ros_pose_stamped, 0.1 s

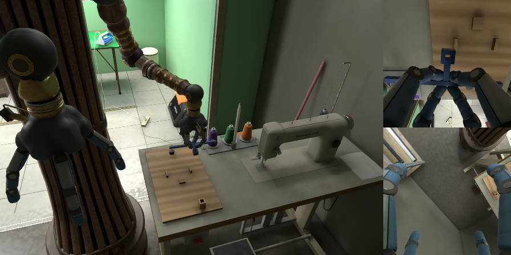R 678 -2 553, 0 0 -100, 0 100 0, 195, tips 0 -110 179, 109 0 179, 0 109 179, -109 0 179. L 243 529 134, 1 -1 -100, 58 -81 1, 13, tips 0 16 178, 20 0 177, -2 -17 176, -17 -3 176. Base. Camera 1165 37 1010, -71 37 -60, 45 89 3
right_pose: {position: {x: 0.6781, y: -0.0020, z: 0.5529}, orientation: {x: 0.000, y: -1.000, z: 0.001, w: 0.001}}
right_gripper: {position: 0.1954}
right_thumb: {thumb_x: 0.0000, thumb_y: -0.1096, thumb_z: 0.1789}
right_index: {index_x: 0.1094, index_y: 0.0000, index_z: 0.1790}
right_middle: {middle_x: 0.0000, middle_y: 0.1094, middle_z: 0.1790}
right_ring: {ring_x: -0.1094, ring_y: 0.0000, ring_z: 0.1790}
left_pose: {position: {x: 0.2430, y: 0.5292, z: 0.1339}, orientation: {x: 0.952, y: 0.305, z: 0.006, w: 0.005}}
left_gripper: {position: 0.0128}
left_thumb: {thumb_x: 0.0000, thumb_y: 0.0158, thumb_z: 0.1780}
left_index: {index_x: 0.0202, index_y: -0.0005, index_z: 0.1775}
left_middle: {middle_x: -0.0018, middle_y: -0.0166, middle_z: 0.1757}
left_ring: {ring_x: -0.0173, ring_y: -0.0032, ring_z: 0.1761}
base: {forward: 0.0000, left: 0.0000, turn_left: 0.000}

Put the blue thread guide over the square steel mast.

right_pose: {position: {x: 0.6782, y: -0.0023, z: 0.5530}, orientation: {x: 0.000, y: -1.000, z: 0.001, w: 0.000}}
left_pose: {position: {x: 0.2247, y: 0.5667, z: 0.1693}, orientation: {x: 0.953, y: 0.304, z: 0.008, w: 0.007}}
left_gripper: {position: 0.0000}
left_thumb: {thumb_x: 0.0000, thumb_y: -0.0038, thumb_z: 0.1661}
left_index: {index_x: -0.0068, index_y: 0.0012, index_z: 0.1604}
left_middle: {middle_x: 0.0052, middle_y: 0.0003, middle_z: 0.1657}
left_ring: {ring_x: 0.0028, ring_y: 0.0071, ring_z: 0.1640}
base: {forward: 0.0000, left: -0.0001, turn_left: 0.000}
